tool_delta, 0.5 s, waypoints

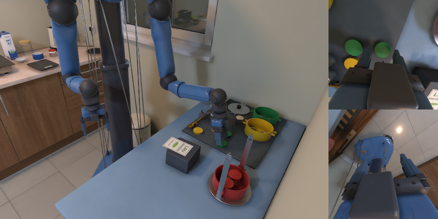R -305 637 815, 0 100 0, -93 0 -37, 94. L 300 671 810, 21 97 -14, -57 0 -82, 61. Base. Camera 716, 1 53 85, 100 -3 0

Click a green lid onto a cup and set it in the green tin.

R500500500 L494500518499500500500 B500500500
